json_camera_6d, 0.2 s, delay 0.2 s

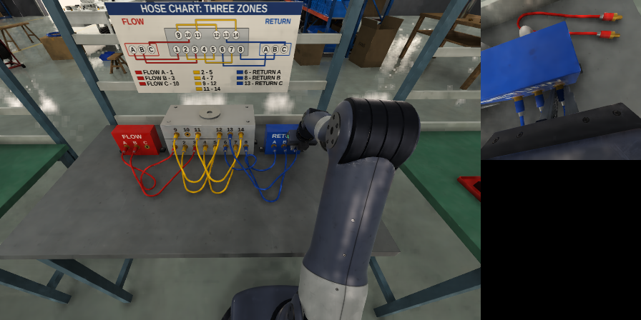R 234 -55 818, -1 31 95, 100 0 1, 15. Base. Head 0 44. Camera 585, 0 -72 -69
{"arm": {"position": [0.234, -0.055, 0.818], "rotation": [-0.005, -0.950, 0.311, 1.000, -0.002, 0.009], "gripper": 0.015}, "base": [0.000, 0.000, 0.000], "head": [-0.002, 0.762]}

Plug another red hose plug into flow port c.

{"arm": {"position": [0.234, -0.055, 0.818], "rotation": [-0.006, -0.951, 0.310, 1.000, -0.002, 0.011], "gripper": 0.026}, "base": [0.000, 0.000, 0.000], "head": [-0.004, 0.763]}
